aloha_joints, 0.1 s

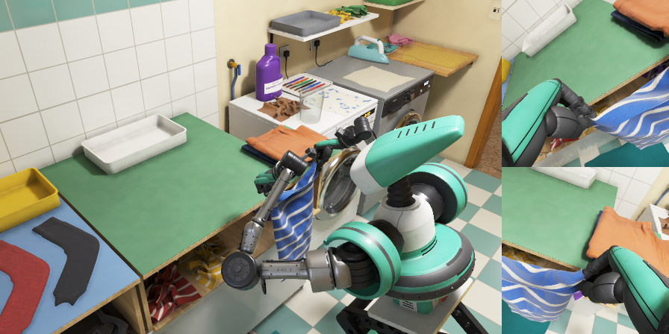R joints 67 37 -18 133 58 -108 64, 487 -121 952, 1 38 -93, 100 -3 0, 0, tips 18 47 123, 26 52 126, 5 40 121, -10 43 56, -22 42 51. L joints 91 45 -42 130 65 -109 66, 482 122 960, 1 -10 -100, -100 0 -1, 0, tips 14 -43 124, 25 -49 125, 6 -49 125, -10 -43 56, -22 -42 51. Torso joints 108. Base. Camera -240 928 1791, 59 -58 -55, -70 -72 0
[1.587, 0.793, -0.729, 2.265, 1.130, -1.907, 1.160, 0.00, 0.014, -0.043, 0.124, 0.025, -0.049, 0.125, 0.006, -0.049, 0.125, -0.010, -0.043, 0.056, -0.022, -0.042, 0.051, 1.175, 0.653, -0.317, 2.315, 1.020, -1.892, 1.109, 0.00, 0.018, 0.047, 0.123, 0.026, 0.052, 0.126, 0.005, 0.040, 0.121, -0.010, 0.043, 0.056, -0.022, 0.042, 0.051, 0.108, 0.000, 0.000, 0.000]

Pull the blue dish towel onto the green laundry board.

[1.714, 0.805, -0.777, 2.209, 1.216, -1.890, 1.173, 0.00, 0.022, -0.085, 0.096, 0.016, -0.027, 0.113, 0.004, -0.029, 0.112, -0.010, -0.043, 0.055, -0.021, -0.041, 0.052, 1.333, 0.694, -0.379, 2.247, 1.122, -1.893, 1.130, 0.00, 0.022, 0.087, 0.097, 0.016, 0.026, 0.113, 0.003, 0.027, 0.111, -0.011, 0.043, 0.055, -0.021, 0.041, 0.051, 0.107, 0.000, 0.000, 0.000]
